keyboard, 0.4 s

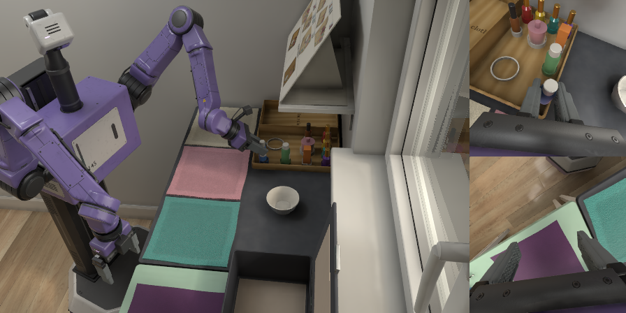R -355 940 689, 0 100 0, 49 0 87, 94. L 26 984 1166, 74 67 7, 10 0 -100, 25. Base. Camera 1829, -5 66 75, 100 7 0

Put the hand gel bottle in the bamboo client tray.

L> d3 f5 w11 q1 x2
